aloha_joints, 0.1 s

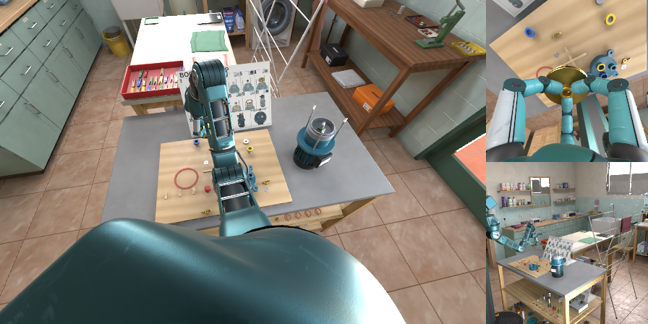R joints -48 47 102 20 -112 165, 385 395 243, -1 0 -100, -22 -98 1, 16, tips 0 -16 135, 14 8 136, -14 8 136. Torso joints 623. Base. Head 34 57. Camera 88 40 725, 45 31 -84, 56 -83 0
[-0.844, 0.812, 1.784, 0.344, -1.950, 2.874, 0.11, 0.000, -0.016, 0.135, 0.014, 0.008, 0.136, -0.014, 0.008, 0.136, 0.623, 0.000, 0.000, 0.000, 0.600, 0.999]

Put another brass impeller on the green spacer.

[-0.855, 0.976, 1.588, 0.325, -1.909, 2.869, 0.01, 0.000, -0.009, 0.131, 0.000, 0.002, 0.127, 0.000, 0.001, 0.126, 0.623, 0.000, 0.000, 0.000, 0.599, 0.999]
